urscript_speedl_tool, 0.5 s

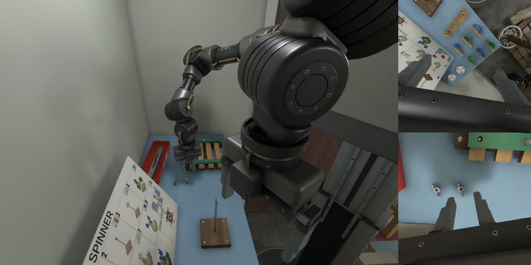R -53 605 672, 0 100 0, 95 0 33, 32. L 80 264 187, 0 100 0, 56 0 -83, 110. Base. Camera 687, 0 53 85, 100 1 0

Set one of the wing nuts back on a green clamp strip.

speedl(in_tool([-0.006, -0.011, 0.062, 0.00, 0.00, -0.19]), a=5) # right
rq_move(180) # right
speedl(in_tool([0.000, 0.000, 0.000, 0.00, 0.00, 0.00]), a=5) # left
rq_move(0) # left
set_base([0.000, 0.000, 0.000])
